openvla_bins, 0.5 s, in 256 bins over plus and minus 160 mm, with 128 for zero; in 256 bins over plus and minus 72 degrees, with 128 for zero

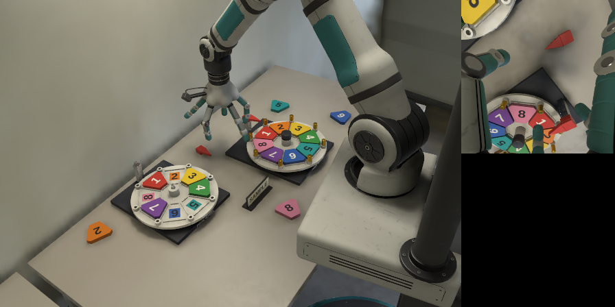R -21 -88 1342, 7 78 63, 61 -53 59, 117, tips 0 -69 147, 111 -36 131, 38 53 147, -38 53 146, -113 -37 129. Base. Camera 912, -7 -77 -63

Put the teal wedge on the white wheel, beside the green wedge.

191 68 196 128 125 125 131 128 138 128 128 128 128 121 118 128 135 117 128 128 128 128 128 128 128
